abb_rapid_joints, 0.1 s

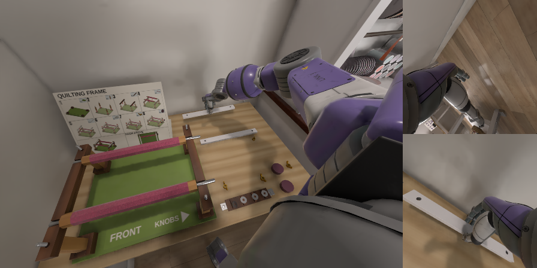R joints 105 59 -117 67 61 -28 60, 583 -483 813, 1 0 -100, 91 -41 1, 23, tips 15 25 125, 25 62 126, 6 63 126, -10 41 57. L joints 15 26 -96 32 97 -33 75, -195 246 483, -65 -65 -40, 31 -70 64, 96, tips 15 12 123, 21 -106 124, 4 -106 125, -13 -107 122. Torso joints 444. Base. Head -40 50. Camera 140 -50 1324, 49 -42 -76, -64 -76 0
T_ROB_R: MoveAbsJ [105.0,59.2,-117.3,66.5,61.0,-27.5,60.4], vmax, fine, tool0;
T_ROB_R: g_MoveTo 22.6;
T_ROB_R: Set_thumb [14.7,24.7,124.6];
T_ROB_R: Set_index [24.7,62.1,125.7];
T_ROB_R: Set_middle [6.2,62.6,125.6];
T_ROB_R: Set_ring [-9.8,41.4,56.6];
T_ROB_L: MoveAbsJ [15.4,26.4,-95.8,32.4,96.8,-32.6,74.8], vmax, fine, tool0;
T_ROB_L: g_MoveTo 96.0;
T_ROB_L: Set_thumb [15.1,12.1,123.1];
T_ROB_L: Set_index [21.1,-105.7,124.2];
T_ROB_L: Set_middle [4.0,-106.2,125.3];
T_ROB_L: Set_ring [-12.5,-106.9,121.5];
Set_torso [444.3];
Set_base [0.0,0.0,0.0];
Set_head [-40.1,49.7];

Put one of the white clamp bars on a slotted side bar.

T_ROB_R: MoveAbsJ [112.4,64.3,-118.4,77.5,61.6,-31.9,55.6], vmax, fine, tool0;
T_ROB_R: g_MoveTo 8.1;
T_ROB_R: Set_thumb [16.9,45.8,118.7];
T_ROB_R: Set_index [22.6,50.7,121.8];
T_ROB_R: Set_middle [5.6,52.0,121.4];
T_ROB_R: Set_ring [-9.7,41.5,56.5];
T_ROB_L: MoveAbsJ [15.5,26.7,-96.0,33.0,96.6,-32.5,75.3], vmax, fine, tool0;
